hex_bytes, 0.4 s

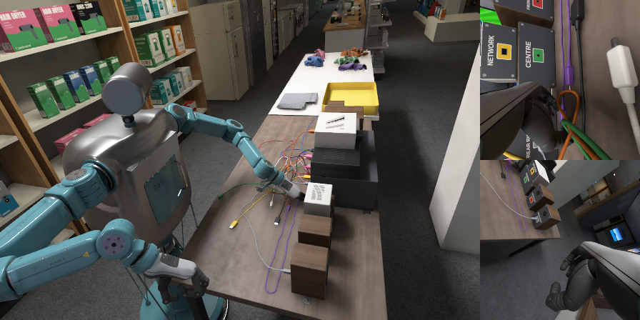R -197 599 381, 3 96 -28, 99 1 14, 17, tips 17 24 107, 17 69 108, 7 44 74. L 171 824 974, 49 78 39, -61 -1 79, 13, tips 18 -27 107, 18 -67 108, 7 -44 74. Base. Camera 830, -6 52 85, 99 12 0

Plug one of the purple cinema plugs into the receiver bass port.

800800800800800800D2080080080080080080080080080081E800825800800800E8B7FA7D67FD80082E7FF800800800800800800
